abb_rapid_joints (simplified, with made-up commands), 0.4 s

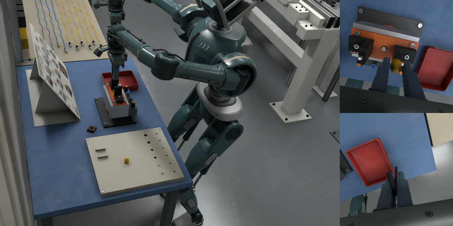R joints 93 72 -73 113 -82 107 -130, 390 -341 214, 1 0 -100, -14 -99 0, 5. L joints 105 1 -99 77 107 -85 74, 450 -70 169, 0 0 -100, 0 -100 0, 22. Torso joints 413. Base. Camera 821 1250 1155, -34 -68 -65, -93 34 13
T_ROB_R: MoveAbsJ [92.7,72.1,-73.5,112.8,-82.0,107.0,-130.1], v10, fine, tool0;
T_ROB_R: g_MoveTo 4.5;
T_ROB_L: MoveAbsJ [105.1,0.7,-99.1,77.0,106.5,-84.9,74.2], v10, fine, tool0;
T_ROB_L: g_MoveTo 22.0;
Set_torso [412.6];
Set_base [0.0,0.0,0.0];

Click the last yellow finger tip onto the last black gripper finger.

T_ROB_R: g_MoveTo 0.0;
T_ROB_L: MoveAbsJ [106.8,1.1,-97.4,76.3,107.8,-87.3,73.7], v60, fine, tool0;
Set_base [-0.1,0.0,0.0];
